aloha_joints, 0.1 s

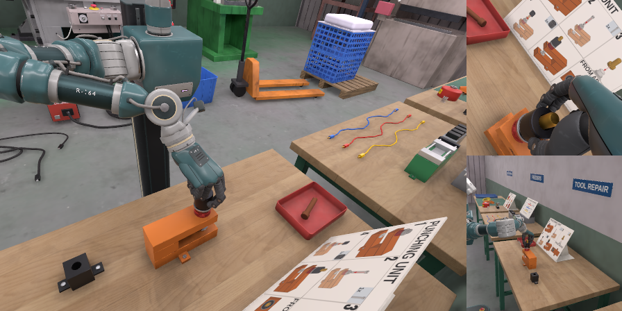R joints 116 52 -115 123 71 -53 53, 498 -89 155, 0 -2 -100, 90 43 -1, 36, tips 15 21 124, 24 72 126, 6 71 125, -10 41 57, -22 42 51. Torso joints 644. Base. Camera 832 -311 593, -60 52 -61, 57 81 14
[2.020, 0.907, -2.007, 2.147, 1.242, -0.931, 0.929, 0.37, 0.015, 0.021, 0.124, 0.024, 0.072, 0.126, 0.006, 0.071, 0.125, -0.010, 0.041, 0.057, -0.022, 0.042, 0.051, 0.644, 0.000, 0.000, 0.000]

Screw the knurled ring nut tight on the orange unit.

[1.957, 0.787, -1.923, 2.182, 1.093, -1.291, 1.507, 0.22, 0.019, 0.049, 0.116, 0.022, 0.057, 0.122, 0.005, 0.059, 0.121, -0.010, 0.043, 0.056, -0.021, 0.042, 0.051, 0.645, 0.000, 0.000, 0.000]
